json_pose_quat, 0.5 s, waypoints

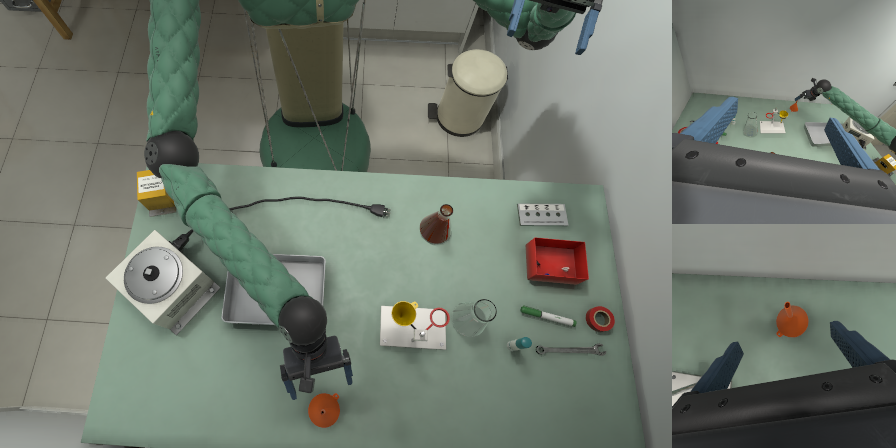R 1085 -8 153, 54 9 -84, 17 -99 0, 110. L 551 434 541, 90 -38 -24, -38 -92 3, 110. Camera 1094 29 1149, -35 2 -94, 8 100 -1
{"right": {"position": [1.085, -0.008, 0.153], "rotation": [0.025, -0.955, -0.081, -0.283], "gripper": 0.110}, "left": {"position": [0.551, 0.434, 0.541], "rotation": [0.131, 0.773, -0.143, 0.604], "gripper": 0.110}}

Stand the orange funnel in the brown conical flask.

{"right": {"position": [1.132, -0.012, 0.072], "rotation": [0.024, -0.955, -0.080, -0.284]}, "left": {"rotation": [0.131, 0.772, -0.143, 0.605]}}
